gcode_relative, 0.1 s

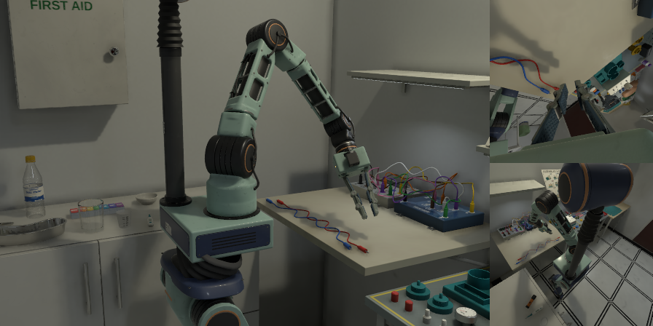R 431 -59 88, -2 -62 -79, 89 -37 27, 21. Base. Camera -482 -1178 555, 41 88 -23, 91 -42 0

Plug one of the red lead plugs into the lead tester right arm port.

G91 G1 X-16.7 Y-2.3 Z-9.5 A-3.8 B4.3 C4.0 S20.6
